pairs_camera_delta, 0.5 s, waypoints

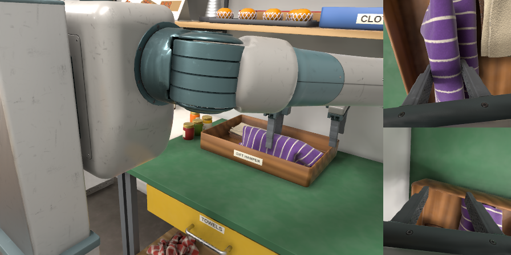R 527 33 1070, 17 80 57, -60 54 -58, 76. L 309 57 1122, -3 93 36, 63 -26 73, 53. Base. Camera 529, 3 -93 -36

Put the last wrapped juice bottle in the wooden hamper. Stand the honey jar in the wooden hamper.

R: position x=-1 y=+0 z=+0 | L: position x=-22 y=+48 z=-8 rotation rx=+0.0 ry=-0.4 rz=-0.2 grip=-8 | base forward=+0 left=+0 turn_left=+0.0
